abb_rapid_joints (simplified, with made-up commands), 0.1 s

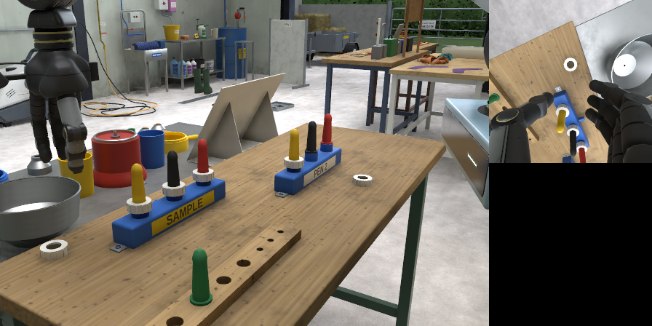R joints -14 44 -5 82 5 55 51, 819 137 182, -1 0 -100, 72 -70 -1, 62, tips 0 -44 176, 30 42 178, 0 42 178, -30 41 178. Torso joints 565. Base. Camera 349 837 425, 21 -93 -31, -98 -22 0
MoveAbsJ [-13.6,43.9,-5.3,82.3,4.5,54.7,51.4], v10, fine, tool0;
g_MoveTo 62.5;
Set_thumb [0.0,-43.5,175.9];
Set_index [30.3,42.0,178.1];
Set_middle [0.0,42.3,178.3];
Set_ring [-30.3,41.5,178.1];
Set_torso [564.6];
Set_base [0.0,0.0,0.0];

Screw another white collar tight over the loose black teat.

MoveAbsJ [-14.5,47.9,-4.3,77.2,3.9,55.0,49.9], v300, fine, tool0;
Set_thumb [0.0,-44.2,176.0];
Set_index [30.3,41.6,178.0];
Set_ring [-30.3,41.6,177.8];
Set_base [0.1,0.0,0.0];
